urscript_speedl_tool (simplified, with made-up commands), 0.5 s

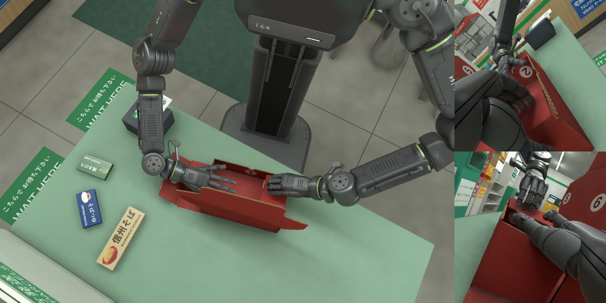R -25 1057 324, 57 82 4, 74 -49 -46, 43, tips 60 72 73, 29 123 78, 5 132 82, -20 125 78, -42 106 65. L 171 1007 293, -26 96 8, 93 27 -25, 55, tips 12 -6 105, 18 -73 105, 3 -73 105, -11 -74 102, -23 -74 92. Base. Camera 1080, 1 93 37, 100 -1 0

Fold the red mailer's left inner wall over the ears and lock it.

right: speedl(in_tool([0.000, 0.000, 0.000, 0.00, 0.00, 0.00]), a=5)
right: rq_move(117)
right: set_thumb([-0.003, 0.004, -0.002])
right: set_index([0.000, 0.000, 0.000])
right: set_middle([0.000, 0.000, 0.000])
right: set_ring([0.000, 0.000, 0.000])
right: set_little([0.000, 0.000, 0.000])
left: speedl(in_tool([0.000, 0.027, 0.060, -0.32, 0.00, 0.00]), a=5)
left: rq_move(153)
left: set_thumb([0.001, -0.029, -0.003])
left: set_index([0.000, 0.019, 0.000])
left: set_middle([0.000, 0.014, -0.001])
left: set_ring([0.000, 0.018, 0.000])
left: set_little([0.000, 0.020, -0.001])
set_base([0.000, 0.000, 0.000])
